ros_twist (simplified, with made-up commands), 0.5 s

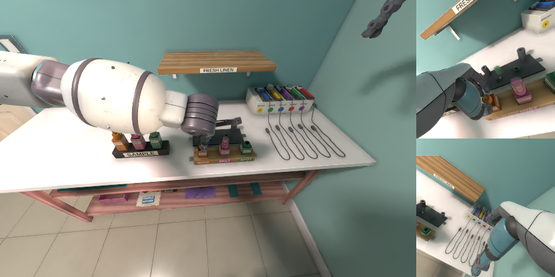R 557 -464 463, 0 0 -100, 100 0 0, 119, tips 21 -14 152, 30 130 154, 6 130 155. L 613 -20 100, 0 -2 -100, -99 -17 0, 30, tips 21 -33 153, 34 -83 154, 9 -84 155. Base. Head -5 45. Camera 228 -8 517, 70 -7 -71, -10 -100 0

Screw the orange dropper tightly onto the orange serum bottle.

right_twist: {linear: {x: 0.000, y: 0.000, z: 0.000}, angular: {x: 0.00, y: 0.00, z: 0.00}}
right_gripper: {position: 0.119}
right_thumb: {thumb_x: 0.000, thumb_y: 0.000, thumb_z: 0.000}
right_index: {index_x: 0.000, index_y: 0.000, index_z: 0.000}
right_middle: {middle_x: 0.000, middle_y: 0.000, middle_z: 0.000}
left_twist: {linear: {x: -0.001, y: -0.002, z: 0.000}, angular: {x: 0.00, y: 0.01, z: 0.88}}
left_gripper: {position: 0.030}
left_thumb: {thumb_x: 0.000, thumb_y: 0.000, thumb_z: 0.000}
left_index: {index_x: 0.000, index_y: 0.000, index_z: 0.000}
left_middle: {middle_x: 0.000, middle_y: 0.000, middle_z: 0.000}
cmd_vel: {linear: {x: 0.000, y: 0.000}, angular: {z: 0.000}}
head: {pan: 0.00, tilt: 0.00}
